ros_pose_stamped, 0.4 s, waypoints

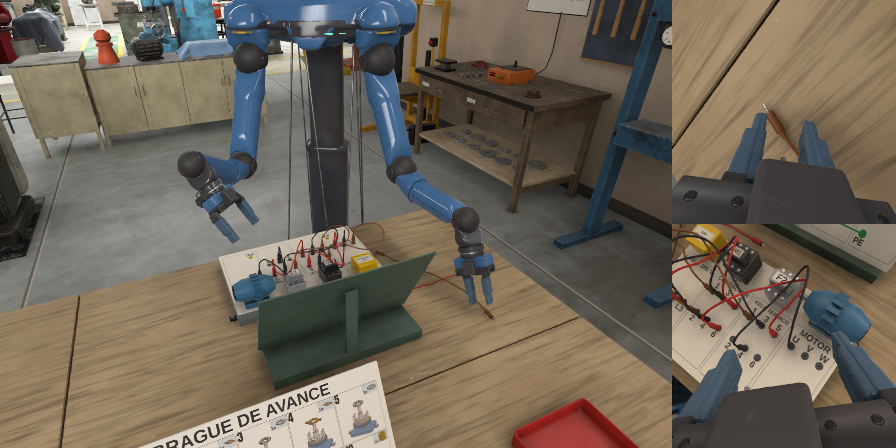R 578 -98 217, 12 61 -79, 98 -20 0, 94. L 573 571 47, 44 27 -86, -33 -84 -43, 36. Base. Camera 1542 363 846, -84 -17 -51, -19 98 -2
right_pose: {position: {x: 0.5782, y: -0.0978, z: 0.2174}, orientation: {x: -0.730, y: -0.599, z: -0.253, w: 0.208}}
right_gripper: {position: 0.0940}
left_pose: {position: {x: 0.5733, y: 0.5708, z: 0.0475}, orientation: {x: -0.940, y: 0.212, z: -0.193, w: 0.186}}
left_gripper: {position: 0.0355}
base: {forward: 0.0000, left: 0.0000, turn_left: 0.000}

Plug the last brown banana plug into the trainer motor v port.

right_pose: {position: {x: 0.5778, y: -0.0981, z: 0.2174}, orientation: {x: -0.731, y: -0.598, z: -0.253, w: 0.208}}
left_pose: {position: {x: 0.5658, y: 0.5605, z: 0.0503}, orientation: {x: -0.864, y: 0.414, z: -0.084, w: 0.275}}
base: {forward: 0.0000, left: 0.0001, turn_left: 0.000}
